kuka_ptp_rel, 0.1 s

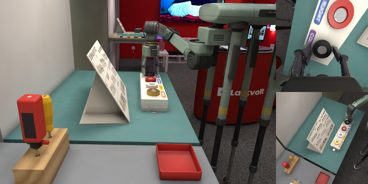R joints 75 102 -61 138 120 -99 -46, 500 -10 83, 0 0 -100, 91 42 0, 67. Torso joints 603. Base. Camera 585 1253 413, -1 -94 -34, -100 1 3

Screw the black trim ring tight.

PTP_REL {A1 -0.02, A2 0.36, A3 -0.17, A4 -0.17, A5 0.10, A6 0.17, A7 -11.84}
